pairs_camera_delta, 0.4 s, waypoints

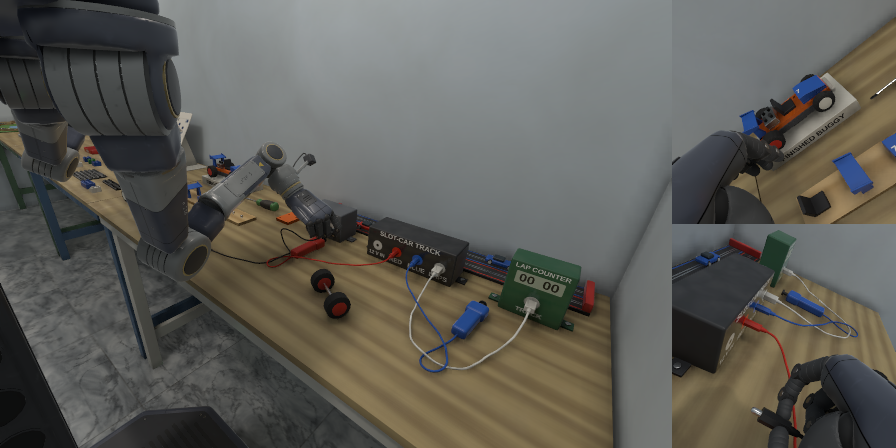R -26 36 787, 20 83 52, 74 22 -64, 0, tips 22 35 105, 23 56 108, 6 45 62, -10 43 56, -22 42 51. L -609 -271 1086, -4 91 40, -62 29 -72, 96, tips 15 12 123, 21 -106 124, 4 -106 125, -13 -107 122, -28 -104 102. Base. Camera 414, 4 -91 -41

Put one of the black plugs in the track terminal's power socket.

R: position x=+61 y=+40 z=-37 rotation rx=-0.1 ry=+0.2 rz=-0.2 grip=-1 thumb thumb_x=+0 thumb_y=+11 thumb_z=-5 index index_x=-2 index_y=-11 index_z=-6 middle middle_x=+0 middle_y=+0 middle_z=+0 ring ring_x=+0 ring_y=+0 ring_z=-1 little little_x=+1 little_y=-1 little_z=+0 | L: position x=+0 y=+0 z=+0 rotation rx=+0.1 ry=+0.0 rz=+0.0 | base forward=+0 left=+0 turn_left=+0.0
